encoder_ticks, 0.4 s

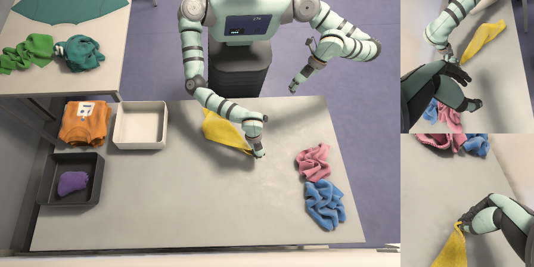R joints 73 15 -44 66 67 -92 54, 613 20 793, -18 -9 -98, 89 41 -20, 0, tips 12 35 105, 19 42 106, 5 37 104. L joints 56 66 -16 134 125 -115 59, 398 185 972, -11 13 -99, -63 76 17, 39, tips 13 -14 104, 18 -65 105, 4 -65 105. Torso joints 175. Base. Camera 985 -192 1797, -42 -2 -91, 2 100 -3
2878,2217,1549,2795,2812,999,2666,0,12,35,105,19,42,106,5,37,104,2684,2795,1862,3578,3467,745,2722,39,13,-14,104,18,-65,105,4,-65,105,175,0,0,2048

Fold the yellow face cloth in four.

2904,2184,1546,2713,2799,1041,2627,0,13,42,102,18,38,104,4,40,104,2683,2794,1863,3578,3467,745,2722,39,13,-13,104,18,-65,105,4,-65,105,175,0,0,2048
